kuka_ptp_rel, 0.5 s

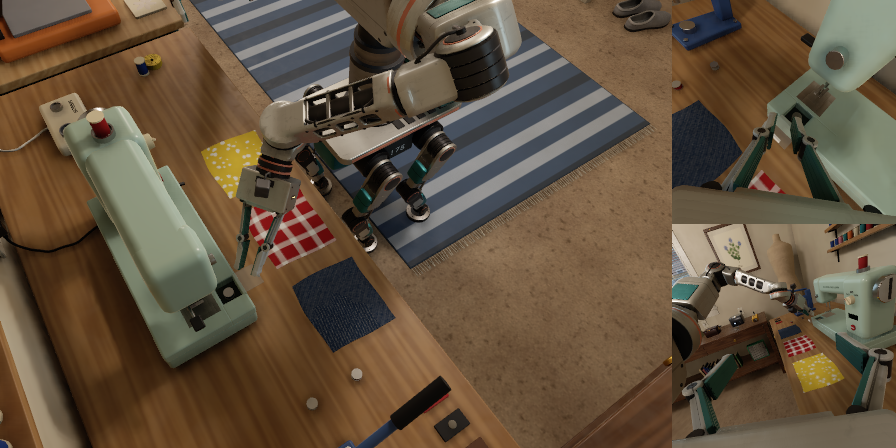R joints 44 32 -14 137 -109 72 -29, 466 -46 268, 17 98 -12, 98 -18 -10, 144. L joints -29 131 28 111 -140 70 84, 694 486 118, 58 40 -71, 57 -82 0, 24. Torso joints 172. Camera 838 980 1014, -31 -45 -84, -84 55 2

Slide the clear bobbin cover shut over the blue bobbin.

L: PTP_REL {A1 -0.03, A2 -2.34, A3 -2.41, A4 4.88, A5 -5.63, A6 1.48, A7 3.95}
